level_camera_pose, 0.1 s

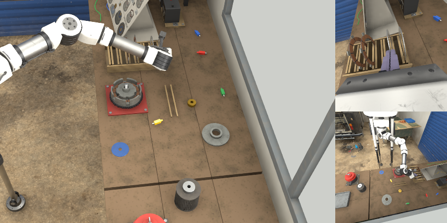R 29 1380 1445, -13 56 82, 99 0 16, 1. Base. Camera 2274, 5 78 63, 100 -6 0
R507845611487556582599500516001 B500500500

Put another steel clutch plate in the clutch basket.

R507835611487556582599502514000
